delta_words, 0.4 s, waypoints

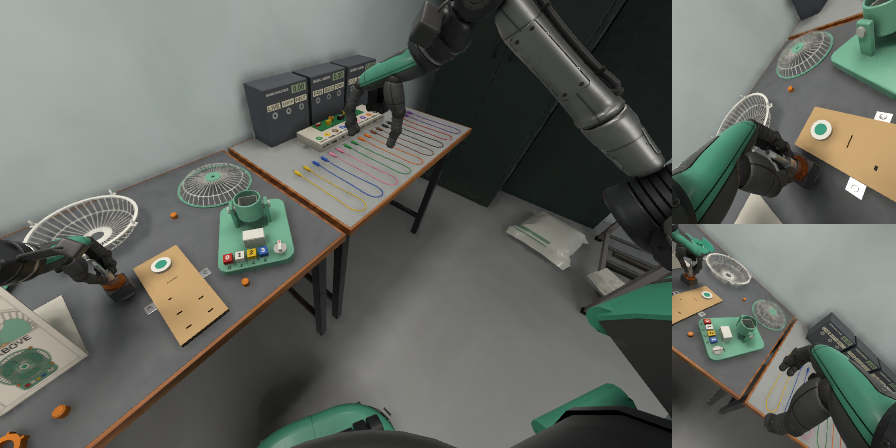R 71 202 422, 0 100 1, -80 0 60, 62, tips 15 8 125, 24 85 126, 7 86 126, -10 40 66, -21 39 59. L -466 447 265, 0 100 -1, 28 -1 -96, 4, tips 16 -38 124, 24 -62 126, 6 -52 124, -10 -41 58, -22 -41 52. Base. Camera 530, 2 72 69, 100 -3 0

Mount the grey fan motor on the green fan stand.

R right 1 close 1t500500500i500501500m500500500r500500500l500500500 L right 42 up 57 away 38 cw 5 close 4t501483494i497513495m500505498r500499498l500500499 B500500500
